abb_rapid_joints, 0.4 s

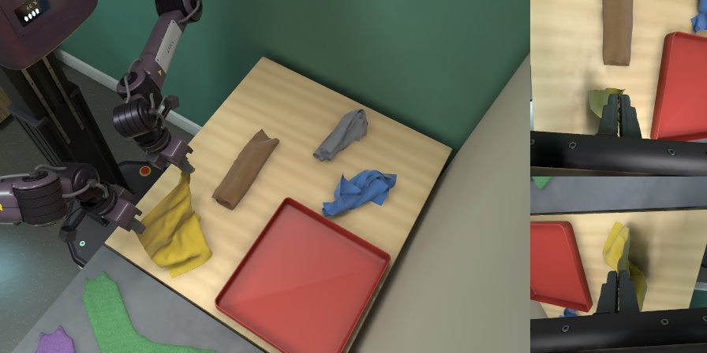R joints -2 43 -21 119 -67 -52 15, 388 -180 1003, 31 16 -94, -95 1 -32, 2. L joints 20 15 -69 103 15 -101 -37, 389 -5 1006, 31 20 -93, 95 -1 31, 2. Torso joints 946. Base. Camera 817 -381 1957, -24 42 -88, 85 53 2
T_ROB_R: MoveAbsJ [-2.1,43.1,-21.0,119.2,-67.2,-51.8,15.2], vmax, fine, tool0;
T_ROB_R: g_MoveTo 1.9;
T_ROB_L: MoveAbsJ [20.2,14.7,-69.2,103.1,15.4,-100.8,-36.7], vmax, fine, tool0;
T_ROB_L: g_MoveTo 2.3;
Set_torso [946.4];
Set_base [0.0,0.0,0.0];

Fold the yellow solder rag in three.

T_ROB_R: MoveAbsJ [-2.1,43.1,-21.2,119.2,-67.5,-52.1,15.4], vmax, fine, tool0;
T_ROB_R: g_MoveTo 2.0;
T_ROB_L: MoveAbsJ [20.3,14.8,-69.6,103.0,15.5,-100.8,-36.3], vmax, fine, tool0;
T_ROB_L: g_MoveTo 0.0;
Set_base [-0.1,-0.2,0.0];
